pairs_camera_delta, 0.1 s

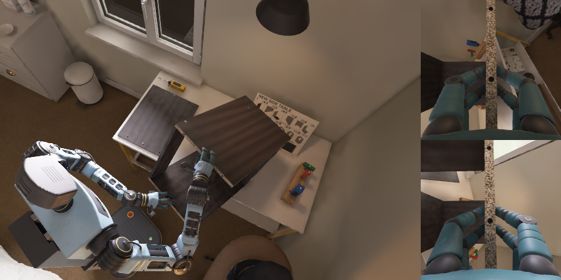R -17 55 1147, 14 -67 73, 43 -63 -65, 7, tips 19 -13 130, 19 11 130, -19 11 131, -19 -12 131. L -197 316 1422, 88 14 45, -43 62 65, 7, tips 19 12 130, 19 -11 131, -19 -11 130, -19 12 131. Base. Camera 2448, 8 -40 -91

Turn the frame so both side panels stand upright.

R: position x=+6 y=+4 z=-4 rotation rx=+0.3 ry=+0.4 rz=+0.8 grip=-7 thumb thumb_x=+0 thumb_y=+36 thumb_z=-27 index index_x=+0 index_y=-46 index_z=-47 middle middle_x=+0 middle_y=-49 middle_z=-50 ring ring_x=+0 ring_y=+48 ring_z=-49 | L: position x=+2 y=-1 z=+1 rotation rx=+0.2 ry=+0.3 rz=+0.5 grip=-7 thumb thumb_x=+0 thumb_y=-35 thumb_z=-26 index index_x=+0 index_y=+49 index_z=-50 middle middle_x=+0 middle_y=+47 middle_z=-47 ring ring_x=+0 ring_y=-49 ring_z=-50 | base forward=+4 left=+3 turn_left=-0.3
